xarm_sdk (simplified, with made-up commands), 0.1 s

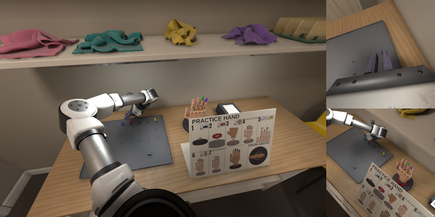R 802 131 96, 8 74 -67, 100 -10 1, 16. Base. Camera 252 -14 630, 73 -12 -67, -16 -99 0
arm.set_servo_cartesian([802.1, 131.2, 96.1, 179.3, -47.9, 84.8])
arm.set_gripper_position(121)
base.move(0.0, 0.0, 0.0)

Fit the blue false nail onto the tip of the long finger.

arm.set_servo_cartesian([805.1, 159.9, 77.6, 179.7, -47.3, 90.0])
base.move(-0.1, 0.1, 0.0)
